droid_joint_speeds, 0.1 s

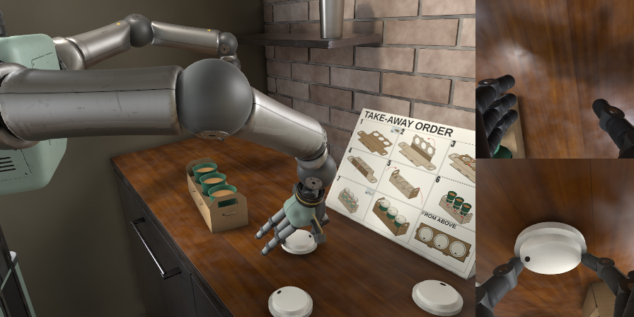R joints 92 26 -122 75 -39 25 -35, 619 -90 939, -1 43 -90, -100 -4 0, 67, tips 0 -46 145, 23 94 136, 0 38 146, -23 92 138. L joints 110 46 -126 70 -73 20 -67, 606 442 1052, 0 0 -100, 100 0 0, 89, tips 0 54 145, 23 -54 147, 0 -53 147, -23 -52 147. Torso joints 841. Base. Camera 321 -831 1452, 21 91 -36, 96 -25 -8

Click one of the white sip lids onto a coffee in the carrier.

[0.25, 0.09, 0.17, 0.43, -0.20, -0.13, 0.25, 0.59, 0.000, 0.000, 0.000, 0.000, 0.000, 0.000, 0.000, 0.000, 0.000, 0.000, 0.000, 0.000, 0.00, 0.00, 0.00, 0.00, 0.00, 0.00, 0.00, 0.29, 0.000, 0.000, 0.000, 0.000, 0.000, 0.000, 0.000, 0.000, 0.000, 0.000, 0.000, 0.000, -0.001, 0.000, 0.000, 0.00]
